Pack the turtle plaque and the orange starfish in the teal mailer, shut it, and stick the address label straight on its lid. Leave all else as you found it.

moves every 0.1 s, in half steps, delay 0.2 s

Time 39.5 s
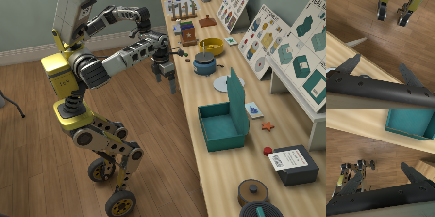C538 R481668504500600500552500414110e427615455 L457671592500600500448500586110e408629643

hold
B504500498
B513500494
B527500489
B540499484
B551499479
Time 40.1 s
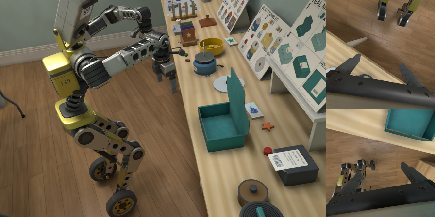C538 R482668504500600500551500414110e428615456 L460671593500600500449500586110e410629644

B559499475
B563499473
B564498473
B562498474
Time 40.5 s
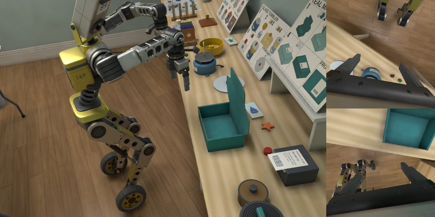C538 R498668508500600500545500411110e440615462 L482671598500600500455500589110e433629651

R499500499 B557499476
B549499479
B539499483
B527499489
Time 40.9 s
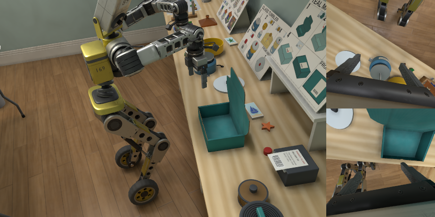C538 R517668510500600500538500408110e455615469 L507671601500600500462500592110e463629658

B513500495
B503500495
R497498500 B500500489
B501500478
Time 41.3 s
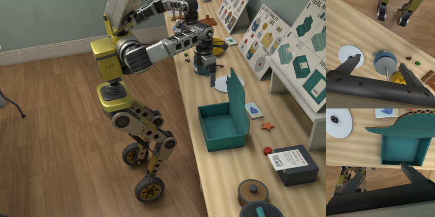C538 R524668511500600500536500407110e463615472 L517671602500600500464500593110e478629661

R501502499 B503500467
B505500457
L500500497 B506500448
B507500439
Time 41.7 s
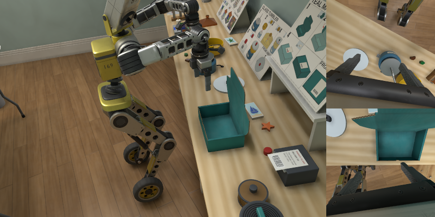C538 R519668503500600500529500404110e457615470 L518671594500600500471500596110e482629657

R499500499 B507500433
B508500427
B508499423
B508499420
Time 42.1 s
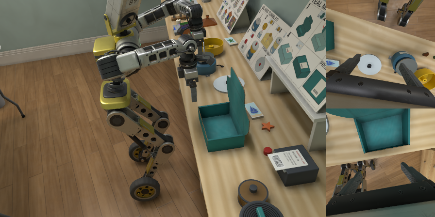C538 R505668486500600500511500401110e439615465 L521671576500600500490500599110e497629645

B508499419
B508500419
B508500420
B508499423
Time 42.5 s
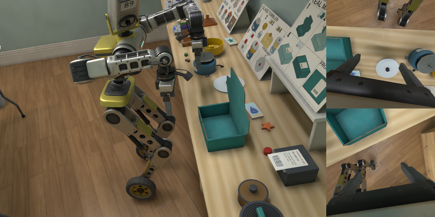C538 R483668469500600500487500401110e414615464 L520671552500600500513500599110e512629626

B507499427
B507500433
B506500440
B505500449
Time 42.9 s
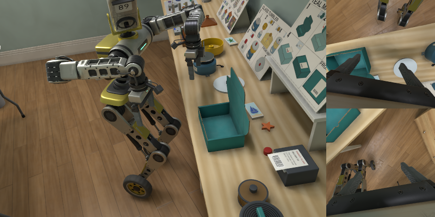C538 R459668458500600500465500406110e390615469 L514671531500600500535500594110e522629604

B504500458
R500500500 B503500468
B503500478
R503500500 L501500501 B501500488
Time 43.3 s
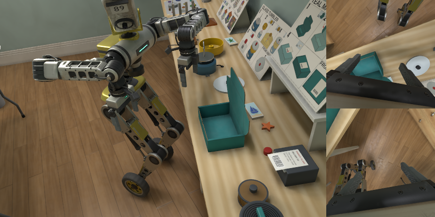C538 R442668454500600500452500412110e374615475 L507671518500600500548500588110e526629588

hold
hold
hold
hold
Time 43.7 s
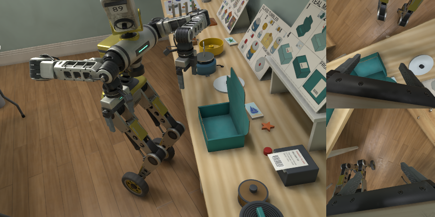C538 R439668454500600500449500414110e371615477 L505671516500600500551500586110e527629584

hold
R500500497497500500500 L503500503500498500500
R496502479487494498500 L518500522500490500500
R494504456475488497500 L536500546500482500497
R489502430459478495500 L555500569500472500500
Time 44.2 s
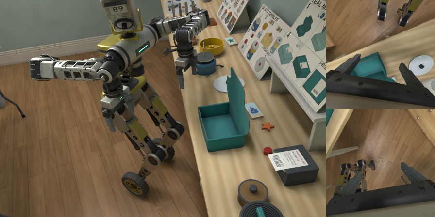C538 R439668453500600499449499414110e371615477 L506671516500600500550500586110e527629584

R485498415449472496500 L566500584500464500500
R484490413448468497500 L571500590500462500500
R485484423450466500500 L571500592500462500497
R488480432452464504500 L568502592501462501500
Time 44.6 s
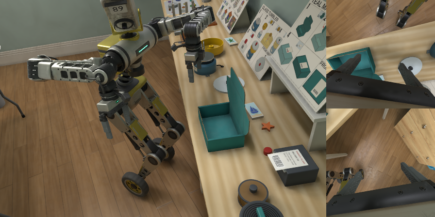C538 R437669440505596473462477411110e366617480 L516671529500600500533500594107e535629598

R490478440453462506500 L563504595501462501500
R493474446453460506500 L555508599501462499500e506506602
R496470452452458507500e474500536 L547512605501462499496e499508606
R501470463454458510500 L541514604500462500500e492514607
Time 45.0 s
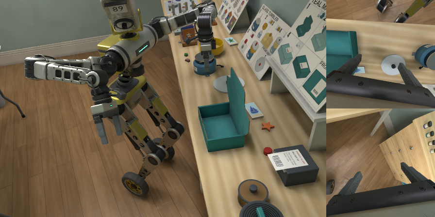C538 R434665425514582444486446417110e360618486 L531672549500600499505501600104e541632619

R506472475459458512500 L540516606501462501500
R512476483460460513500 L538516607503462500500
R514476489460460513500 L538516607501462499497
R521478499460456513500 L538516607500462500500
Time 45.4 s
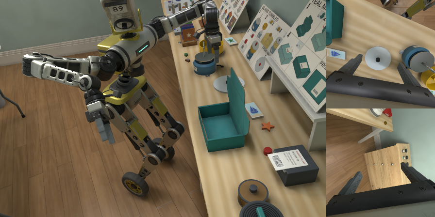C538 R434659417530562427514422439110e355618493 L540675571500600499477501597100e539635642

R525480506460454513500 L538516607501462501500
R529484514460454513500 L540516606501462501500
R532486522461456512500 L540518606501464499497
R536488529463456513500 L538518607501464499500
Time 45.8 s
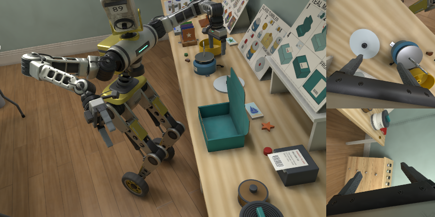C538 R438654416548543424537411473110e352620497 L549678594500600500451500587097e532640662

R537490534463456513500 L537516606500462500500
R540494542461454512500 L540516606500462500500
R543498551460452510500 L538516607501462499496
R544500555459452509500 L538516607501462499500
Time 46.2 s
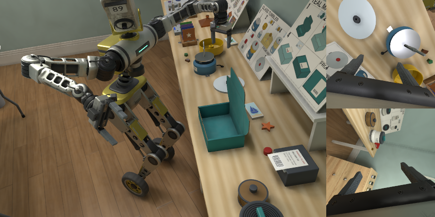C538 R445652422569529433549413512110e349623499 L557682617500600499429500570094e521645677

R542502556462454509500 L538516607500462500500
R541504560462456509500 L540516606501462501500
R539506565462456506500 L540516606500462500497
R536508567462454506500 L537516606501462499500
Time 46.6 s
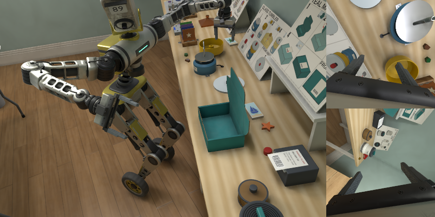C538 R455651433587518454543427553110e347630498 L565685639500600499412500548090e512649685

R534510570462454506500 L537516606501462499500
R531512570460454505500 L540518606501464499500
R529514572460452502500e513510473 L540518606501464499496
R525518573460452502500e515508472 L540516606501462499500
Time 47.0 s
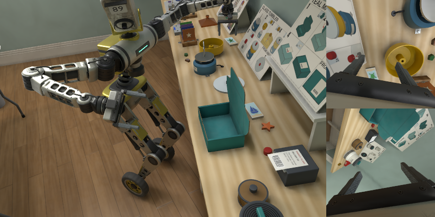C538 R462653447597513480524449582110e348634494 L573689662500600500402500521087e508649688

R524520574460454502500 L540520603500462500500
R521520571460454502500 L536538593500466500500
R515524568462452500500 L532556577501472499500
R511524564463454499500 L520568547501484499500
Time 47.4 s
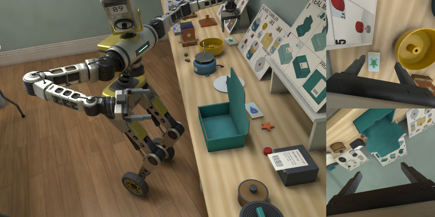C538 R468657463599513511493476597110e350637489 L582693685500600499400500494083e511649686

R508524558463458499500 L509566519501494499500
R507524554463456499500 L503542503
R504528554460452499500
R503530550460452499500
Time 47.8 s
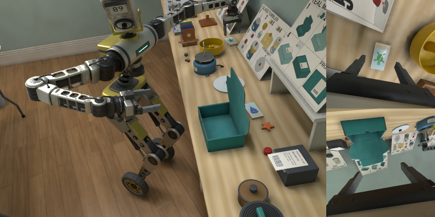C538 R471662477590520538461503592110e355639482 L586706696500600499402499480083e515650682

R502530545460452499500
R500530538459452498500
R499530531459452498500
R499528525462456498500
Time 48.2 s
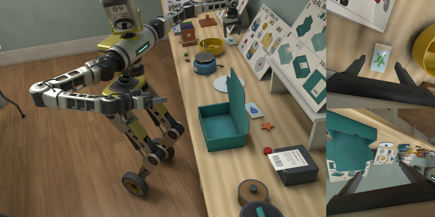C538 R472668487573534559432528568110e362642474 L586707696500600500402500480083e515651682

R501524518463458499500
R503522511462456500500
R504520507459454500500
R508518503459454500500
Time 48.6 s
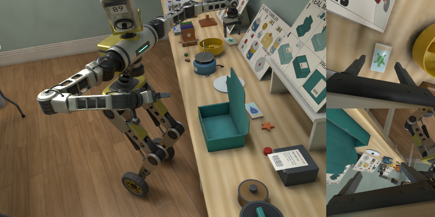C538 R472674493552552568416543531110e372646466 L586707696500600500402500480083e515651682

R511514497458456499500
R514508492458456499500
R517502489458456502500
R524494488458458502500e592502481
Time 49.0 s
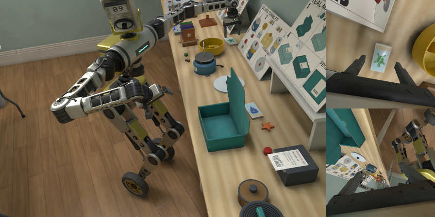C538 R474677494529572563412546488110e387653458 L586707696500600500402500480083e515651682

R529488487455458502500
R531482487455460502500
R536474488455460502500
R544462491453460503500e595450507 Le500502500
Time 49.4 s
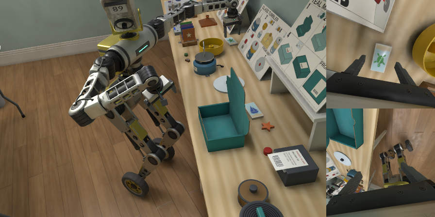C538 R478676491511590543422535447110e406654454 L586707696500600500402500480083e515650682

R547454497453462503500e586426515
R538460500462470500500e562428519
R524472502475480499500e534446515
R511486500487492501500e513470507
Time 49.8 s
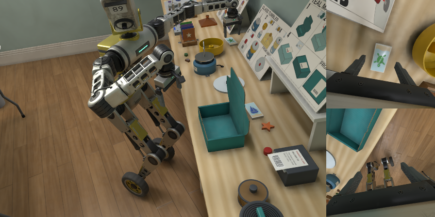C538 R487669489501599512442510419110e426644456 L586707696500600500402500480083e515651682

hold
R500500500500500500500
R500500500
L500504500
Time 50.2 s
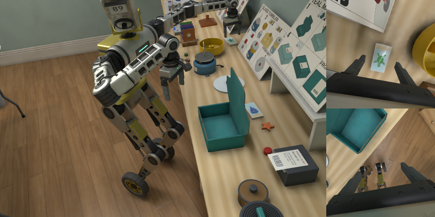C538 R490665489500600500449499414110e431636458 L586707696500600500402500480083e515651682

L499528501
L496554504
L496562504500502500500
L497554503
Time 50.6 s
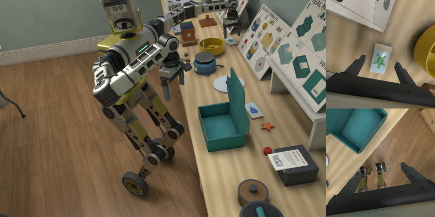C538 R490665489500600500449500414110e431637458 L586711696500600500402500480083e515651682

L500532500
hold
hold
L500498500500500500461
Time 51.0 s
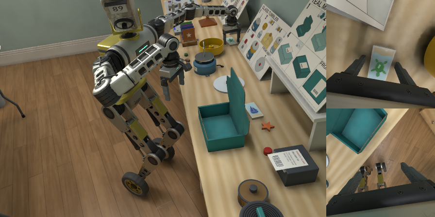C538 R490665489500600500449500414110e431637458 L585721697500600500402500481083e516653682

hold
L500500500
hold
hold
hold
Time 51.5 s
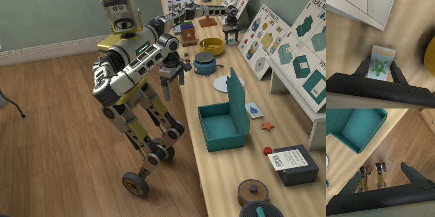C538 R490665489500600500449500414110e431637458 L585720697500600500402500481055e516653682

L500472500
L500442500
L500412500
L499398496
L492398480
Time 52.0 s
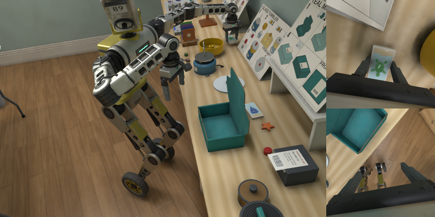C538 R490665489500600500449500414110e431637458 L585715697500600500402500481055e515652682

L484410457
L475438430
L467466407
L463484397
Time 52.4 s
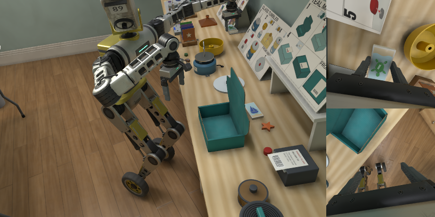C538 R490665489500600500449500414110e431637458 L584694692500600500402500481055e513649684

L462488393
L462490393
L462488393
L462488393
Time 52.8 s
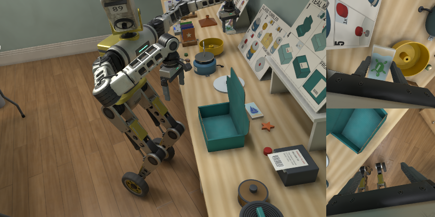C538 R490665489500600500449500414110e431637458 L576688672501600501402501481055e508649688

L462490393
L463490392
L463490392
L462488393
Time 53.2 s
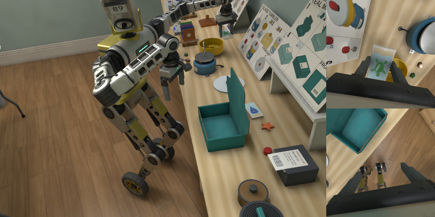C538 R490665489500600500449500414110e431637458 L568686650501600500402501481055e509649687

Re500502500 L463488394500500500500e542492466
L463488394e546488459
L463486394
L462488396
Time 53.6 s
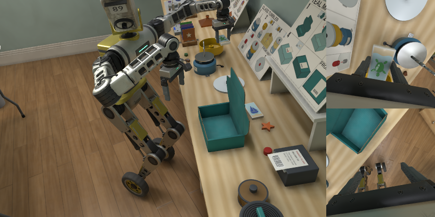C538 R490665489500600500449500414110e431637458 L560683627500600501402500481055e517648681

L463488394
L463488394
L463488394
L462488396e545482419
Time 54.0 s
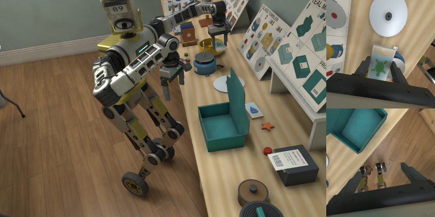C538 R490665489500600500449500414110e431637458 L552681605500600501402501481055e528646669

L463486394e539478416
L463486394
L463488394
L462488396e517466404
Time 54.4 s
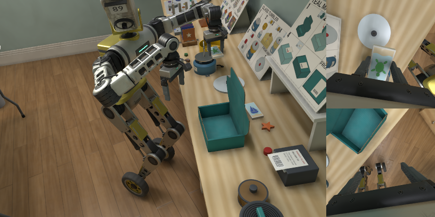C538 R490665489500600500449500414110e431637458 L544678583500600501402501481055e538642651

L460488403e508462410
L445488433e502472435
L429490474e499484470
L423494526e498492516
